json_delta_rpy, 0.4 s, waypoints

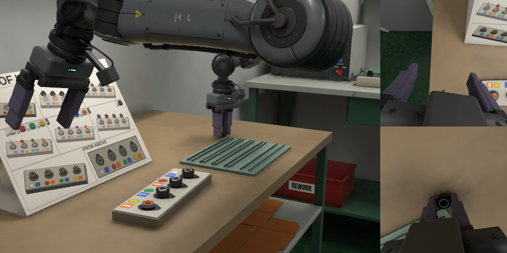R 369 -497 21, 1 0 -100, -34 -94 -1, 28. L 326 295 228, 42 11 -90, -12 -98 -18, 94. Base. Camera -308 916 430, 47 -85 -24, -87 -49 0

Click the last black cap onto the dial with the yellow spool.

{"right": {"position": {"x": -5.9, "y": 31.1, "z": 50.0}, "rotation": {"roll": 0.0, "pitch": 0.1, "yaw": 0.2}, "grip": 0.01}, "left": {"position": {"x": 0.0, "y": -0.5, "z": 0.9}, "rotation": {"roll": -0.1, "pitch": 0.1, "yaw": 0.1}}, "base": {"forward": -0.1, "left": -0.2, "turn_left": 0.0}}
